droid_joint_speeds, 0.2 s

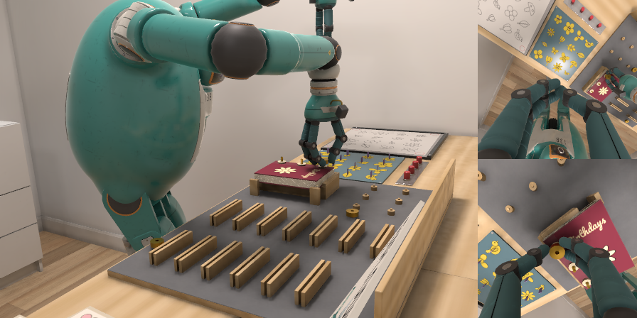R joints 64 70 -58 114 81 -87 -147, 414 -265 88, 0 -1 -100, -92 -40 0, 18, tips 0 -21 146, 12 11 147, -12 17 147. L joints 113 31 -66 74 -77 104 -21, 468 -18 336, 0 0 -100, -1 -100 0, 0, tips 0 5 144, 12 -4 147, -12 -4 147. Torso joints 478. Base. Camera 208 -1293 375, 1 97 -26, 100 -2 -5

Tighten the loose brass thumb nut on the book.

[-0.09, -0.04, 0.13, -0.02, -0.01, -0.08, 2.13, 0.93, 0.000, 0.034, -0.009, 0.000, -0.004, -0.009, 0.000, -0.030, -0.007, 0.00, 0.00, 0.00, 0.00, 0.00, 0.00, 0.00, 1.00, 0.000, 0.000, 0.000, 0.000, 0.000, 0.000, 0.000, 0.000, 0.000, 0.000, 0.000, 0.000, 0.00]
